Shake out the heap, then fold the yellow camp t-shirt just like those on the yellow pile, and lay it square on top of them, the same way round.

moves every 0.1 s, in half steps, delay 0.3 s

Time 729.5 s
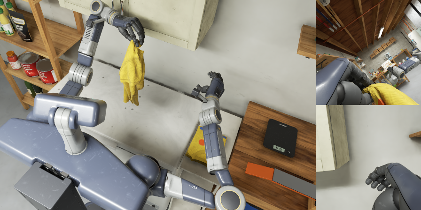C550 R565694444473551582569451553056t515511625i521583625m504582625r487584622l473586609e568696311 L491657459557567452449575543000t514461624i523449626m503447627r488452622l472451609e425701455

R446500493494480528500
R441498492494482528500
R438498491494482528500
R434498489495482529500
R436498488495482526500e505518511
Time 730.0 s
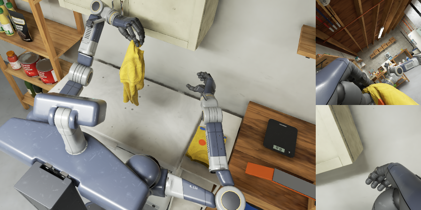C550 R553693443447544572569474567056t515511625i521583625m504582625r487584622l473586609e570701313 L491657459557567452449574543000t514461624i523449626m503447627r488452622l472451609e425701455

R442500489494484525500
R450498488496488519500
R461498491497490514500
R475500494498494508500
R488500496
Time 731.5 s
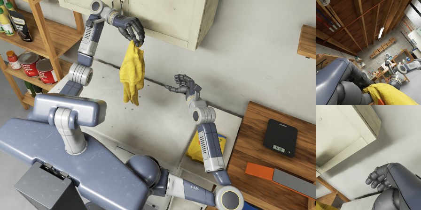C550 R530693439421526555557501582056t515511625i521583625m504582625r487584622l473586609e571708317 L491657459557567452449575543000t514461624i523449626m503447627r488452622l472451609e425701455

Re504554528
R491496501t500505500i500495500m500495500r500495500l500496500e502546534
R472490508498498497500t500512500i500488500m500488500r500488500l500489500e506506532
R454486512496496493500t500512500i500488500r500488500l500489500
R444482516497496492500t500504499i500498500m500499500r500494500l500494500
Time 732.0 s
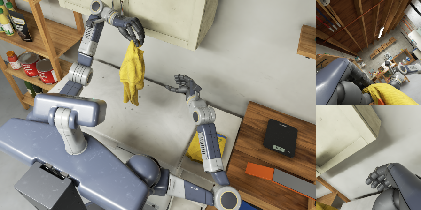C550 R530693439421526556558501582056t515511625i521583625m504582625r487584622l473586609e572717321 L491657459557567452449575543000t514461624i523449626m503447627r488452622l472451609e425701455

R442482517497496492500t501514497i500493499m500498499r500496500l500496500
R444484516496496493500t500501499i500499500m500499500r500498500
R446484515496496493500t501511498i500492499m500495500e500452538
R446482515496494493500t499496502i500501501m500498501e497450540
R452484513497496495500t500504500i500497500e496468543
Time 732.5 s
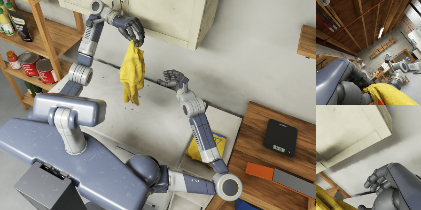C550 R517689443421532552555500584030t516526623i521570625m504573625r487571622l472574610e573711330 L491657459557567452449575543000t514461624i523449626m503447627r488452622l472451609e425701455

R471490506498498497500t499494501i500503500e497488530
Re498498513
R499498498i500502500
hold
hold
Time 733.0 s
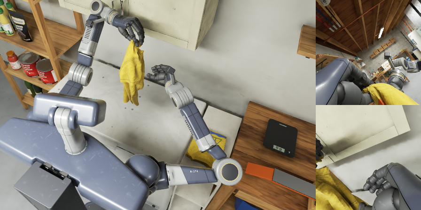C550 R507686447421538548552500586027t515527624i521568625m504570625r487570622l472573610e573701340 L491657459557567452449575543000t514461624i523449626m503447627r488452622l472451609e425701455

hold
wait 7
R488504507
R478508518
R472510520
R471510518e498508534
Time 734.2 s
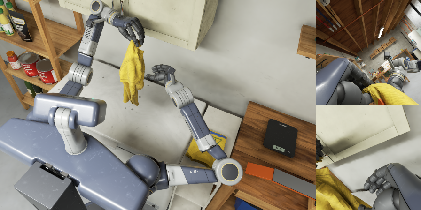C550 R507686447421538548552500586031t515524624i521570625m504570625r487570622l472573610e573701340 L491657459557567452449575543000t514461624i523449626m503447627r488452622l472451609e425701455

R471512514e498522539
R471512511
R483506506
R493500500
hold
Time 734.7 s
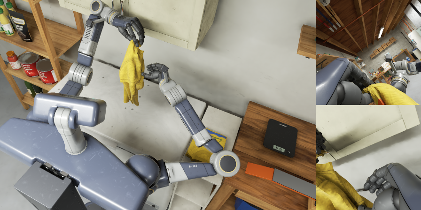C550 R500689452421538548552500586031t515524624i521570625m504570625r487570622l472573610e572702348 L491657459557567452449575543000t514461624i523449626m503447627r488452622l472451609e425701455

hold
hold
hold
hold
hold
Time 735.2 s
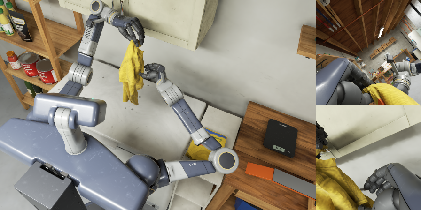C550 R498690453421538548552500586031t515524624i521570625m504570625r487570622l472573610e572702350 L491657459557567452449575543000t514461624i523449626m503447627r488452622l472451609e425701455

hold
Rt500502500i500499500m500497500r500497500l500498500
Rt500504500i500496500m500495500r500495500l500496500
Rm500495500r500495500l500495500
Rt500503501i500496501m500495500r500494500l500495500
Rt500503501i500496501m500495500r500494500l500494500
Rt500503500i500495500m500495500r500494500l500494500
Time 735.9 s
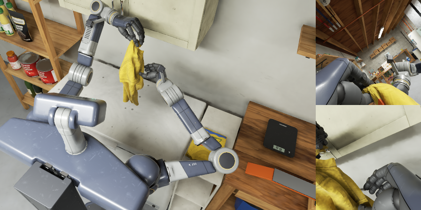C550 R498690453421538548552500586026t515526624i521567625m504567625r487567622l472570610e572702350 L491657459557567452449575543000t514461624i523449626m503447627r488452622l472451609e425701455

Rt500505500i500493500m500495500r500494500l500494500
Rt500506500i500493500m500495500r500494500l500494500
Rt500505500i500494500m500495500r500494500l500494500
Rt500505500i500493500m500494500r500494500l500494500
Rt500506500i500493500m500494500r500494500l501494500
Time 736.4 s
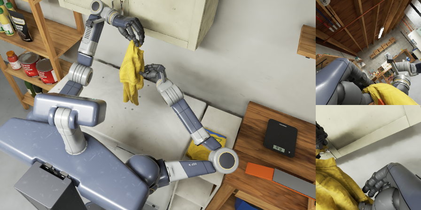C550 R498690453421538548552500586014t515531625i521560626m504559626r487558622l472561610e571702350 L491657459557567452449575543000t514461624i523449626m503447627r488452622l472451609e425701455

Ri500493499m500494500r500494500l501494500
Rt500506500i500493498m500494500l501494499
Rt500508499m500494499r500497499
Rt500509499
Rt501514495i499492497m500496497
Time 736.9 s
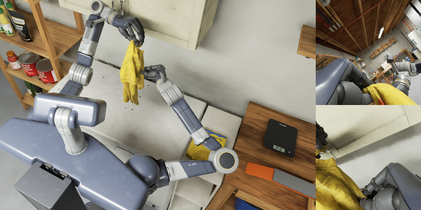C550 R498690453421538548552500586000t515537625i521551626m504552626r487549622l473552610e571702350 L491657459557567452449575543000t514461624i523449626m503447627r488452622l472451609e425701455

Rt502526489i498486494m501493496
Rt504536482i497479490m501490494
hold
hold
hold
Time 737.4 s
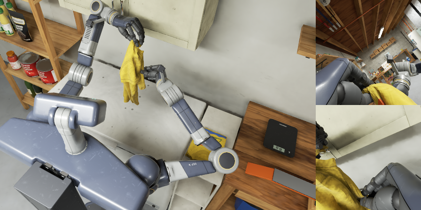C550 R498690453421538548552500586000t515539625i521551626m504549626r487547621l473549609e571702350 L491657459557567452449575543000t514461624i523449626m503447627r488452622l472451609e425701455

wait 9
Re501516509
Re498546527
Re494572539
Re487580548
Re479590558
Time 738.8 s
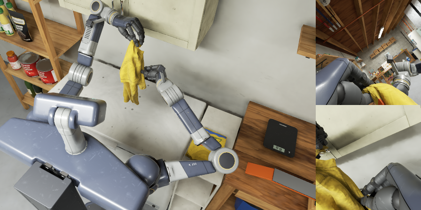C550 R498690453421538548552500586000t515541625i522551626m502548625r487547621l473549609e572703351 L491657459557567452449575543000t514461624i523449626m503447627r488452622l472451609e425701455

R497500499501500502500e473578552
Re469568548
Re462564549
Re458556550
R504496495501502494500e474532530
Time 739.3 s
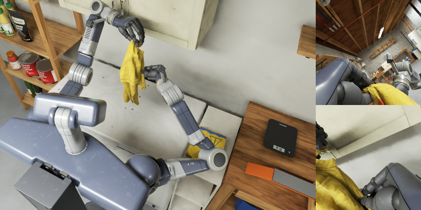C550 R498690453420537548552500586000t515541625i522551626m502548625r487547621l473549609e568722363 L491657459557567452449575543000t514461624i523449626m503447627r488452622l472451609e425701455

R515490493504502488500
R526482489509502480500
R533476484512504474500
R534474483513506471500
R533474484513506471500
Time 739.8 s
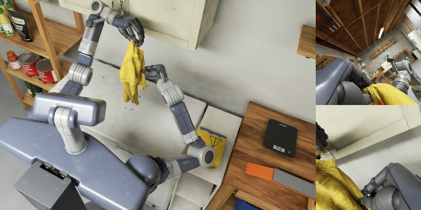C550 R500689453423540549552496585000t515541625i522551626m502548625r487547621l473549609e561732372 L491657459557567452449575543000t514461624i523449626m503447627r488452622l472451609e425701455

R529472486515504472500
R526472489514504470500
R521472489513504471500
R515470490510502470500
R513468490507500470500e510456489
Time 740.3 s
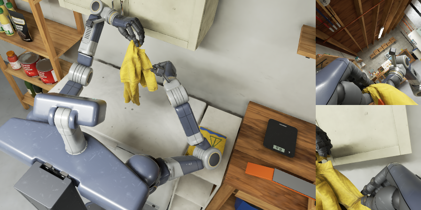C550 R510683450437552558552472581000t515541625i522551626m502548625r487547621l473549609e565726367 L491657459557567452449575543000t514461624i523449626m503447627r488452622l472451609e425701455

R511468491504500469500
R509468492502498468500
R509466492502498468500
R507464493502498468500
R507466493502500468500
